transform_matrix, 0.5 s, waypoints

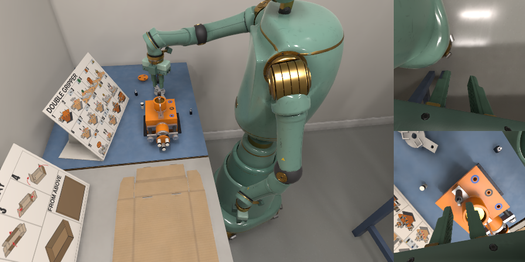R 501 -62 992, 0 0 -100, -96 28 0, 23. L 74 283 482, 0 0 -100, 2 100 0, 30. Base. Camera 273 843 1638, 3 -70 -71, -100 -8 3
right matrix: -0.276 -0.961 0.002 0.501 -0.961 0.276 0.002 -0.062 -0.003 -0.002 -1.000 0.992; gripper: 0.023
left matrix: -1.000 0.016 -0.002 0.074 0.016 1.000 0.000 0.283 0.002 0.000 -1.000 0.482; gripper: 0.030
base: 0.000 0.000 0.000

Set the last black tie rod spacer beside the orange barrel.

right matrix: -0.276 -0.961 0.002 0.501 -0.961 0.276 0.003 -0.063 -0.004 -0.001 -1.000 0.992; gripper: 0.022
left matrix: -1.000 0.016 -0.002 0.074 0.016 1.000 0.001 0.282 0.002 0.001 -1.000 0.483
base: 0.009 -0.062 0.184
